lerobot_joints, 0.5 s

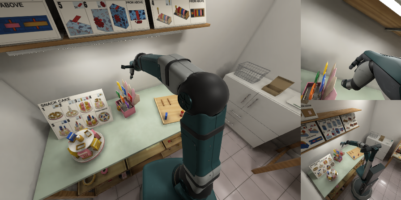R joints -23 15 92 20 22, 643 274 397, 18 32 -93, 97 9 22, 25, tips 15 19 124, 15 75 126, 6 43 74. Torso joints 671. Base. Head -3 46. Camera 20 169 784, 69 -4 -72, -5 -100 0
{"j1.pos": -22.8, "j2.pos": 15.3, "j3.pos": 92.1, "j4.pos": 20.4, "j5.pos": 21.5, "grip.pos": 26, "thumb_x.pos": 15.4, "thumb_y.pos": 18.5, "thumb_z.pos": 124.2, "index_x.pos": 15.2, "index_y.pos": 74.7, "index_z.pos": 125.6, "middle_x.pos": 6.4, "middle_y.pos": 43.2, "middle_z.pos": 74.1, "t1.pos": 671.3, "forward.pos": 0.0, "left.pos": 0.0, "turn_left.pos": 0.0, "pan.pos": -2.9, "tilt.pos": 46.3}

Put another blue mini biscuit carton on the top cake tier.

{"j1.pos": -11.1, "j2.pos": 12.6, "j3.pos": 98.7, "j4.pos": 13.5, "j5.pos": 30.8, "grip.pos": 26, "thumb_x.pos": 15.5, "thumb_y.pos": 18.7, "thumb_z.pos": 124.2, "index_x.pos": 15.4, "index_y.pos": 74.9, "index_z.pos": 124.9, "middle_x.pos": 6.4, "middle_y.pos": 43.3, "middle_z.pos": 73.4, "t1.pos": 671.3, "forward.pos": 0.0, "left.pos": 0.0, "turn_left.pos": 0.0, "pan.pos": -2.8, "tilt.pos": 46.4}
